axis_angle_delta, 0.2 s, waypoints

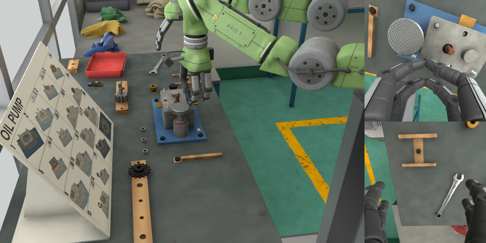R 445 -432 111, 0 0 -100, 100 1 0, 126, tips 18 -74 147, 18 74 146, -18 74 147, -18 -75 147. L 443 -67 97, 0 0 -100, 28 -96 0, 0, tips 19 6 144, 18 -8 144, -18 -6 145, -18 4 146. Base. Camera 584 834 606, -10 -84 -54, -99 12 -2

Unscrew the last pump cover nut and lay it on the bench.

right position: 0.0 0.0 0.0; thumb: 0.0 0.0 -0.1; index: 0.0 0.0 0.0; middle: 0.0 0.1 0.0; ring: 0.0 0.0 0.0
left position: 0.0 -0.1 0.2; rotation: -0.18 0.57 -0.80 0.1; thumb: 0.0 -1.7 -1.0; index: 0.0 2.6 -1.6; middle: 0.0 2.9 -1.9; ring: 0.0 -3.0 -2.0
base: 0.0 0.0 0.0
